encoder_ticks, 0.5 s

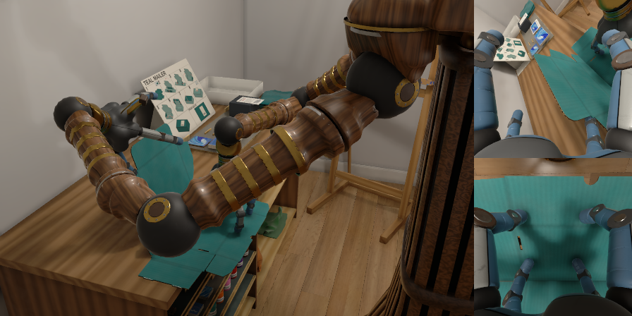R joints 42 51 -102 116 49 -97 31, 502 -46 20, 1 0 -100, 71 71 1, 120, tips 0 -70 179, 70 0 179, 0 70 179, -70 0 179. L joints 48 62 -75 91 113 -72 29, 710 57 301, -8 -87 -50, -100 9 0, 195, tips 0 110 179, 110 0 179, 0 -110 179, -112 0 178. Torso joints 346. Base. Camera 41 1087 803, 32 -84 -43, -94 -35 0
2523,2633,885,3370,2610,944,2401,120,0,-70,179,70,0,179,0,70,179,-70,0,179,2589,2754,1197,3085,3334,1232,2376,195,0,110,179,110,0,179,0,-110,179,-112,0,178,346,0,0,2048

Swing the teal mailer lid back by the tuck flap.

2524,2631,883,3360,2616,950,2390,119,0,-69,179,69,-2,179,-1,70,180,-70,2,180,2563,2751,1214,2954,3293,1302,2366,195,0,110,179,110,0,179,0,-110,179,-110,0,179,345,0,0,2048
